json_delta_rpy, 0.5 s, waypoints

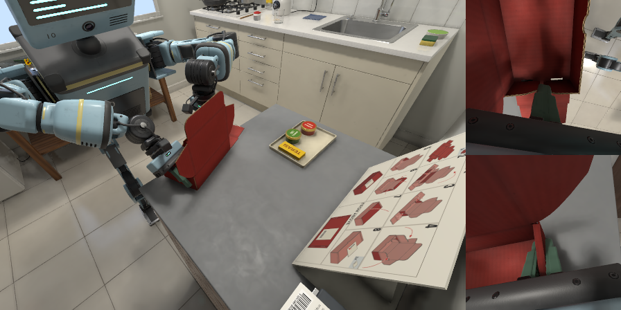R 639 -3 28, 64 20 -74, 32 -95 2, 9. L 536 170 79, 0 0 -100, -100 -4 0, 0. Base. Camera 1047 -163 532, -55 46 -70, 68 73 -5

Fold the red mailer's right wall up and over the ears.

{"right": {"position": {"x": -15.6, "y": -3.5, "z": -7.0}, "rotation": {"roll": -1.4, "pitch": -0.4, "yaw": -6.1}, "grip": 0.00}, "left": {"position": {"x": -39.9, "y": 39.4, "z": 18.6}, "rotation": {"roll": -2.4, "pitch": 1.6, "yaw": 17.2}}, "base": {"forward": 0.1, "left": 0.0, "turn_left": 0.0}}
